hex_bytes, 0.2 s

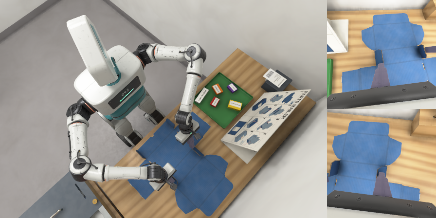R -51 1140 26, 24 97 -9, -69 10 -71, 0. L 63 1133 207, 17 93 -32, -69 -12 -72, 0. Base. Camera 1212, -8 93 35, 100 8 0

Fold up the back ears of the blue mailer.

86E8846BF7276547C8AFF5F67FE5CA86A81682AAFF800800800
